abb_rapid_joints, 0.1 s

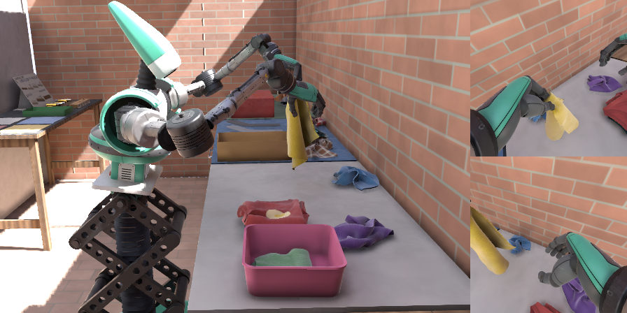R joints 101 56 -68 106 83 -60 55, 566 -102 346, 9 51 -85, 98 11 17, 45, tips 15 17 124, 21 77 126, 4 77 125, -13 78 122, -28 80 109. L joints 107 55 -65 98 91 -73 38, 555 146 391, 4 -37 -93, -96 24 -14, 0, tips 15 -44 125, 22 -54 127, 3 -48 125, -12 -47 122, -28 -49 109. Torso joints 224. Base. Camera 348 -1544 600, 0 96 -27, 100 0 -2
T_ROB_R: MoveAbsJ [100.9,55.7,-68.4,106.0,82.5,-59.6,54.8], vmax, fine, tool0;
T_ROB_R: g_MoveTo 45.1;
T_ROB_R: Set_thumb [14.9,16.6,124.5];
T_ROB_R: Set_index [20.7,76.8,125.6];
T_ROB_R: Set_middle [3.9,76.7,125.1];
T_ROB_R: Set_ring [-13.0,77.7,121.8];
T_ROB_R: Set_little [-27.7,79.6,109.2];
T_ROB_L: MoveAbsJ [106.6,54.6,-64.7,98.0,91.2,-72.6,38.1], vmax, fine, tool0;
T_ROB_L: g_MoveTo 0.0;
T_ROB_L: Set_thumb [15.2,-44.2,125.2];
T_ROB_L: Set_index [22.1,-53.8,126.7];
T_ROB_L: Set_middle [2.8,-48.2,125.4];
T_ROB_L: Set_ring [-12.5,-47.4,121.9];
T_ROB_L: Set_little [-27.9,-48.9,109.4];
Set_torso [224.5];
Set_base [0.0,0.0,0.0];

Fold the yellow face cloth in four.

T_ROB_R: MoveAbsJ [96.1,59.1,-67.0,107.4,87.7,-54.1,51.8], vmax, fine, tool0;
T_ROB_R: g_MoveTo 45.4;
T_ROB_R: Set_thumb [15.1,16.0,124.5];
T_ROB_R: Set_middle [3.8,76.5,125.0];
T_ROB_L: MoveAbsJ [108.4,53.9,-65.0,98.5,88.7,-75.0,31.8], vmax, fine, tool0;
T_ROB_L: Set_thumb [20.1,-84.7,102.6];
T_ROB_L: Set_index [18.2,-26.5,113.3];
T_ROB_L: Set_middle [5.2,-37.1,119.2];
T_ROB_L: Set_ring [-12.5,-47.6,121.9];
T_ROB_L: Set_little [-27.7,-49.2,109.4];
Set_base [0.0,0.1,0.0];
